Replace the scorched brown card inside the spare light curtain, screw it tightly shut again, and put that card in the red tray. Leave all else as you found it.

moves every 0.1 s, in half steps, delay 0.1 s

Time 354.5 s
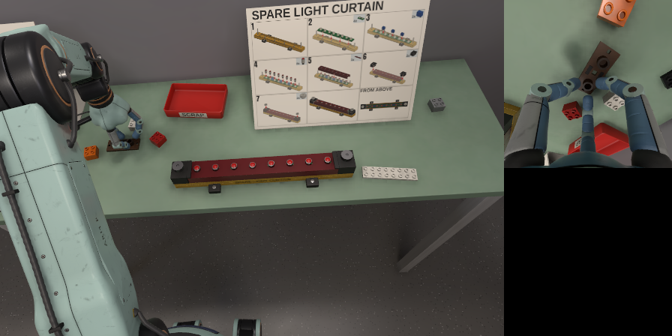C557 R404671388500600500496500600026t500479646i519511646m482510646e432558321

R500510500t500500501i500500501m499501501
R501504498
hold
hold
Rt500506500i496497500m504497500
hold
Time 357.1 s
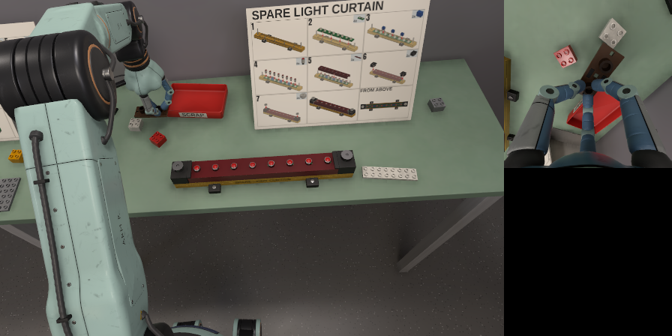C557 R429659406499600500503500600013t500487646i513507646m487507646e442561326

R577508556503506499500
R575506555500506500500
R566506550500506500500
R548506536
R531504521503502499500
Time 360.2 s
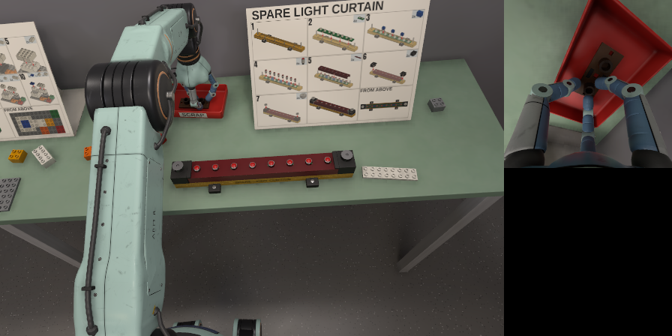C557 R451672422499600500510500599026t500479647i518510646m482511646e453583339

hold
R500488500t500488500i511506500m489506500
R500472500t500480500i517510500m482510500
R500454500m485508500
R500442500
R501434498
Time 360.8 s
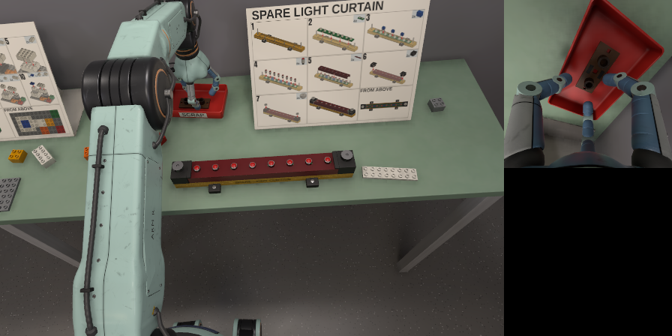C557 R451666422499600500510500599059t500462647i532518647m467519647e453580338

R500430489
R499434463
R501436438
R503442422
R503448415
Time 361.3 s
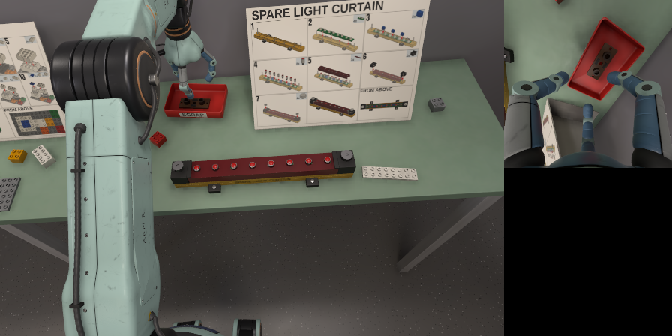C557 R451648414500600500510500599066t500459647i535520646m464520646e453565329

R501450415
R499452414
R501454416
R502456423
R501468442
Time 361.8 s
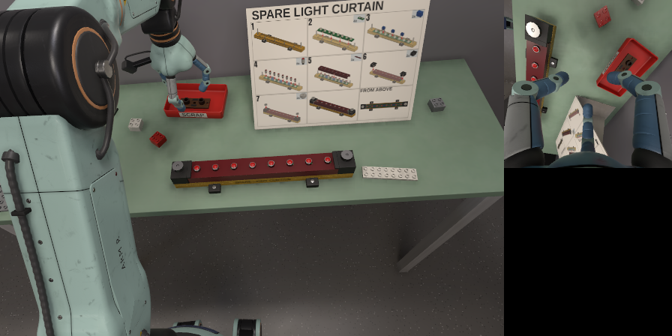C557 R452634391500600501510499599066t500459647i535520646m464520646e453543308

R501482466
R499492487
hold
R500500500
hold
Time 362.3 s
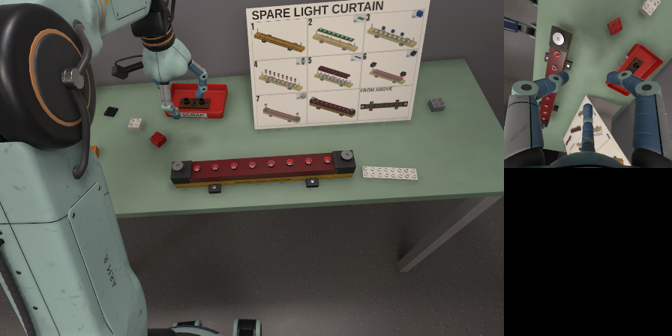C557 R452629382499600500510500599066t500459647i535520646m464520646e453538300

hold
hold
hold
hold
hold
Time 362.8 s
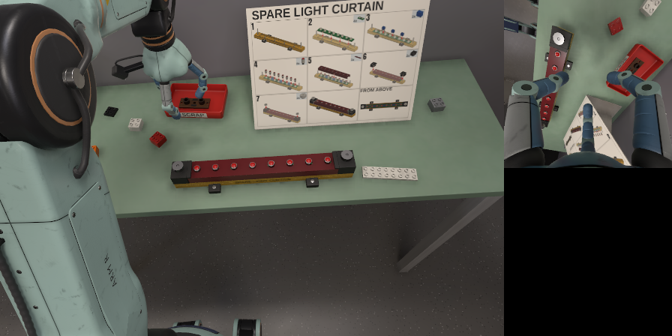C557 R452629382499600500510500599066t500459647i535520646m464520646e453538300

hold
hold
hold
hold
hold
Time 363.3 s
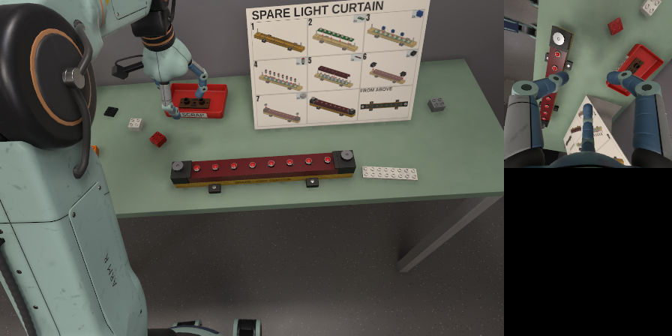C557 R452629382499600500510500599066t500459647i535520646m464520646e453538300

done
